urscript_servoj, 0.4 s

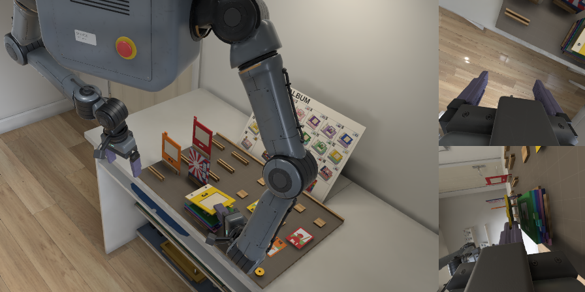R joints -20 37 -71 57 55 53 132, 128 -223 80, 68 71 -17, -8 -16 -98, 3. L joints 24 38 -114 124 12 -82 85, 93 84 165, 17 -3 -99, -22 -98 0, 94. Torso joints 718. Base. Camera -803 -502 1053, 76 24 -60, 36 -93 8
servoj([-0.3458, 0.6417, -1.2429, 0.9904, 0.9652, 0.9244, 2.3071]) # right
rq_move(246) # right
servoj([0.4164, 0.6616, -1.9861, 2.1668, 0.2025, -1.4328, 1.4761]) # left
rq_move(0) # left
set_torso([0.718])
set_base([0.000, 0.000, 0.0000])

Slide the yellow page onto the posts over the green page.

servoj([-0.3457, 0.5743, -1.1880, 0.8807, 0.9498, 0.9916, 2.3240]) # right
rq_move(255) # right
set_base([0.000, 0.000, -0.0001])
